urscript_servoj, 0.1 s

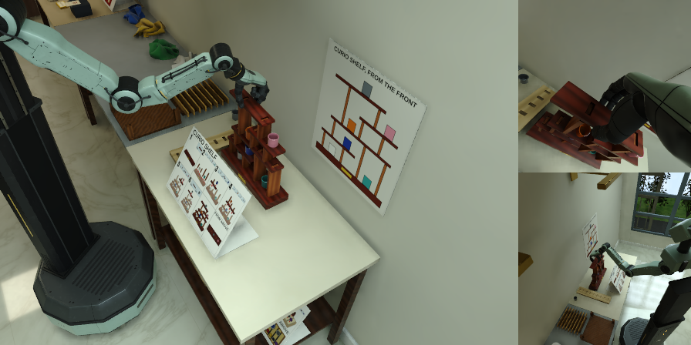R joints -32 39 78 13 -83 -20, 649 436 1152, 1 0 -100, 57 82 0, 49, tips 20 19 149, 31 88 150, 8 88 150, -13 52 67. Torso joints 835. Base. Camera 1157 -763 2111, -25 65 -72, 92 39 4
servoj([-0.5651, 0.6831, 1.3668, 0.2282, -1.4404, -0.3556])
rq_move(145)
set_thumb([0.020, 0.019, 0.149])
set_index([0.031, 0.088, 0.150])
set_middle([0.008, 0.088, 0.150])
set_ring([-0.013, 0.052, 0.067])
set_torso([0.835])
set_base([0.000, 0.000, 0.0000])

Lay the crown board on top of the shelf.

servoj([-0.5656, 0.6787, 1.3619, 0.2279, -1.4308, -0.3576])
rq_move(178)
set_thumb([0.023, 0.057, 0.139])
set_index([0.029, 0.068, 0.145])
set_middle([0.007, 0.068, 0.143])
